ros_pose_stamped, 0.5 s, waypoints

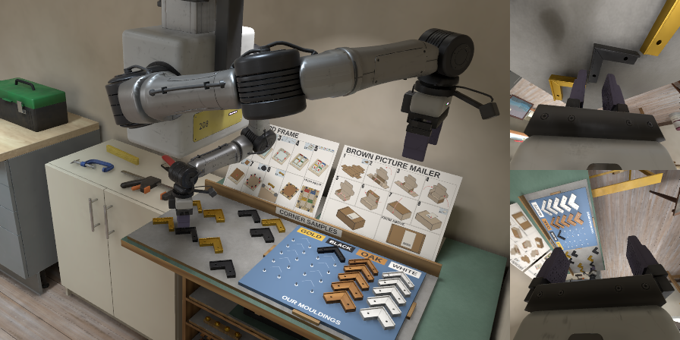R 584 -36 589, 0 0 -100, 0 -100 0, 94. L -135 127 61, 0 0 -100, 71 -71 0, 28. Base. Camera 732 -906 902, -46 78 -43, 84 53 7
right_pose: {position: {x: 0.5835, y: -0.0355, z: 0.5886}, orientation: {x: 1.000, y: 0.000, z: 0.000, w: 0.000}}
right_gripper: {position: 0.0940}
left_pose: {position: {x: -0.1346, y: 0.1267, z: 0.0605}, orientation: {x: -0.924, y: -0.383, z: 0.000, w: 0.000}}
left_gripper: {position: 0.0282}
base: {forward: 0.0000, left: 0.0000, turn_left: 0.000}

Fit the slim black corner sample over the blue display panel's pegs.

right_pose: {position: {x: 0.5836, y: -0.0354, z: 0.5885}, orientation: {x: 1.000, y: 0.000, z: 0.000, w: 0.000}}
left_pose: {position: {x: -0.1354, y: 0.1275, z: 0.0273}, orientation: {x: -0.924, y: -0.382, z: 0.001, w: 0.000}}
